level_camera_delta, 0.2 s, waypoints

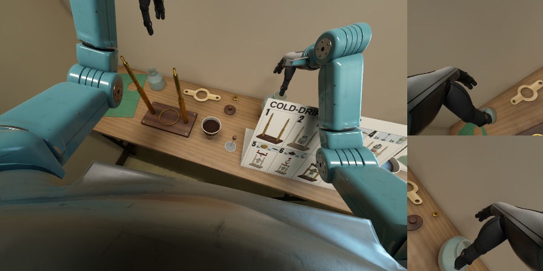R 290 375 414, -1 100 0, 9 0 100, 96, tips 15 -12 123, 21 106 124, 4 106 125. L -149 225 504, 0 100 0, -20 0 -98, 76, tips 15 -2 124, 21 -92 125, 4 -92 125. Base. Camera 1348, 0 90 44, 100 0 0

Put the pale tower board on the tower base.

R500500500t500500500 L500500500500500500501t500500500i500500500m500500500 B498556528
